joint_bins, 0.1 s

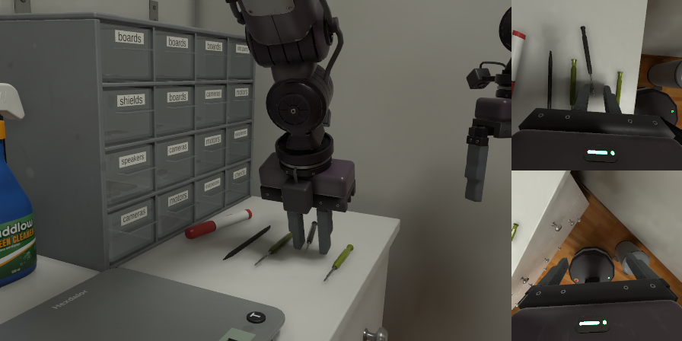R joints 14 -9 -7 91 -24 -108 32, 505 -99 97, 0 0 -100, 0 -100 0, 110. L joints 72 35 -104 74 -42 -5 81, 580 155 20, 24 -24 -94, -71 -70 0, 26. Torso joints 805. Camera 39 433 247, 92 -33 -21, -33 -94 3

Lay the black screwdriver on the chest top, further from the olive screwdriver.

128 128 128 128 128 128 128 255 130 130 131 132 124 126 133 60 128
